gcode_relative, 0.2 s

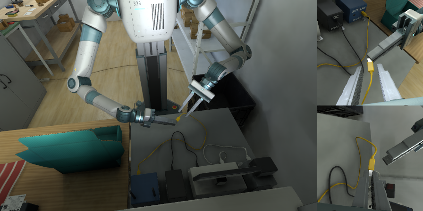R 542 53 114, 12 94 -32, 25 28 93, 7. L 514 112 153, 30 -64 -71, -61 -70 37, 34. Base. Camera 1012 -55 788, -67 5 -74, 13 99 -5

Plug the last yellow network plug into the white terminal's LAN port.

T1 G91 G1 X0.0 Y0.0 Z0.0 A0.0 B0.0 C0.0 S0.0
T2 G91 G1 X1.9 Y-10.1 Z-14.9
